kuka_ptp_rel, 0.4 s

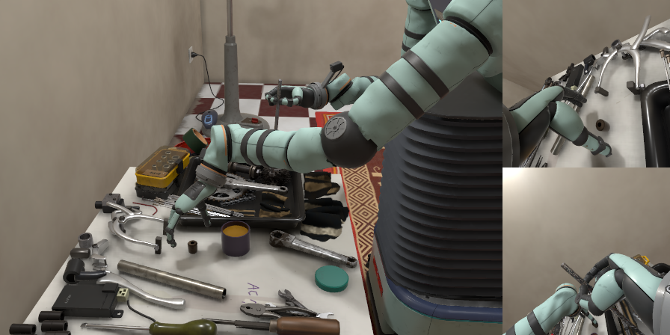R joints 17 22 -30 119 -36 -15 144, 504 -22 629, 37 93 0, 93 -37 0, 0, tips 15 30 90, 16 44 91, 5 38 53. L joints 67 22 -45 59 31 -93 124, 673 170 409, 0 0 -100, -68 -73 0, 81, tips 13 7 104, 18 -86 104, 3 -87 105. Torso joints 24. Camera 483 937 969, 7 -88 -46, -100 -8 0

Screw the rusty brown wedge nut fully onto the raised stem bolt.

R: GRIP(0.3)
L: PTP_REL {A1 0.33, A2 -1.13, A3 -1.15, A4 -3.86, A5 -1.61, A6 3.74, A7 -0.41}
L: GRIP(39.7)
L: SET_thumb({thumb_x 0.1, thumb_y -15.2, thumb_z 0.4})
L: SET_index({index_x -0.1, index_y 17.2, index_z 0.1})
L: SET_middle({middle_x 0.0, middle_y 15.8, middle_z 0.0})
